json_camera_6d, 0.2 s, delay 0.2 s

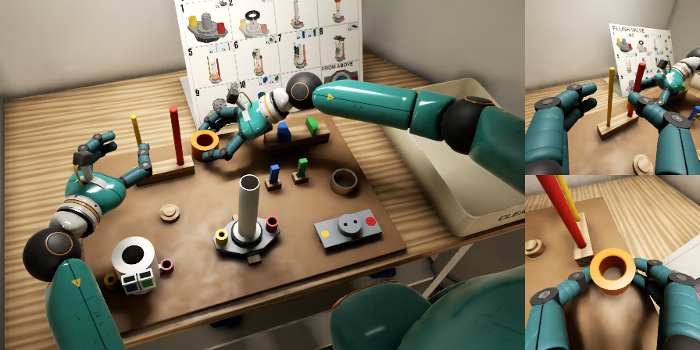R -114 -68 964, -83 39 40, -7 -79 61, 51, tips 0 -34 145, 12 34 146, -12 33 146. L -234 -48 784, 20 -66 72, 98 19 -10, 42, tips 0 30 145, 12 -29 147, -12 -29 146. Base. Camera 770, 6 -61 -79
{"right": {"position": [-0.114, -0.068, 0.964], "rotation": [-0.556, -0.479, -0.679, -0.075, -0.785, 0.615], "gripper": 0.051, "thumb": [0.000, -0.034, 0.145], "index": [0.012, 0.034, 0.146], "middle": [-0.012, 0.033, 0.146]}, "left": {"position": [-0.234, -0.048, 0.784], "rotation": [0.074, -0.726, -0.684, 0.977, 0.191, -0.098], "gripper": 0.042, "thumb": [0.000, 0.030, 0.145], "index": [0.012, -0.029, 0.147], "middle": [-0.012, -0.029, 0.146]}, "base": [0.000, 0.000, 0.000]}

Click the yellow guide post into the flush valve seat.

{"right": {"position": [-0.114, -0.068, 0.964], "rotation": [-0.556, -0.479, -0.679, -0.075, -0.785, 0.615], "gripper": 0.036, "thumb": [0.000, -0.012, 0.139], "index": [0.012, 0.016, 0.142], "middle": [-0.012, 0.016, 0.142]}, "left": {"position": [-0.232, -0.051, 0.787], "rotation": [0.076, -0.728, -0.682, 0.977, 0.192, -0.097], "gripper": 0.042, "thumb": [0.000, 0.030, 0.145], "index": [0.012, -0.029, 0.147], "middle": [-0.012, -0.029, 0.146]}, "base": [0.000, 0.000, 0.000]}
